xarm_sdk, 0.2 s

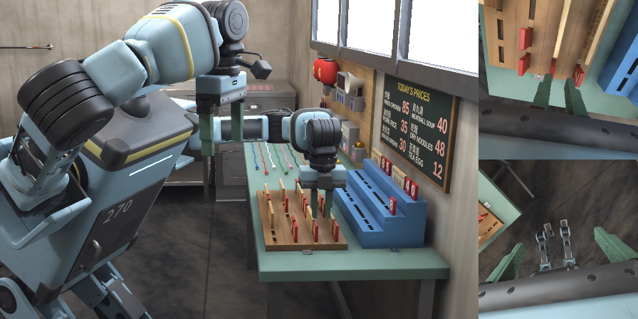R 415 -120 333, 0 0 -100, 0 -100 0, 110. L 507 249 73, 1 0 -100, 90 43 1, 22. Base. Camera 795 -901 541, -39 88 -27, 91 41 -1
right.set_servo_cartesian([415.0, -119.9, 333.2, -180.0, 0.0, 0.0])
right.set_gripper_position(850)
left.set_servo_cartesian([506.9, 248.9, 73.4, 179.6, -0.1, 115.2])
left.set_gripper_position(170)
base.move(0.0, 0.0, 0.0)

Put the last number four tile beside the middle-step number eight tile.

right.set_servo_cartesian([415.1, -119.9, 333.1, -180.0, 0.0, 0.0])
left.set_servo_cartesian([497.6, 243.8, 44.4, 180.0, -0.1, 115.1])
